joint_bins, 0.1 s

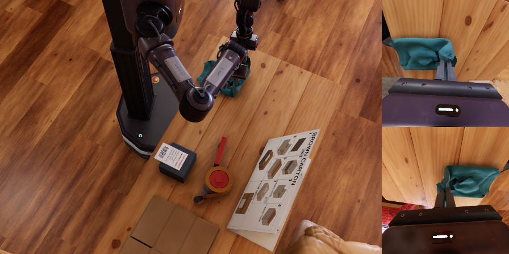R joints 83 51 -103 125 -62 -20 76, 391 -117 126, 18 20 -96, -98 15 -15, 4. L joints 93 23 -113 111 -54 -10 74, 407 -10 125, 12 -25 -96, 97 -16 16, 5. Torso joints 775. Base. Camera 374 -1056 1624, -8 41 -91, 98 19 0

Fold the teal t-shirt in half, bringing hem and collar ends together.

129 130 128 136 125 125 133 2 132 129 127 136 128 126 133 15 123 128 128 128
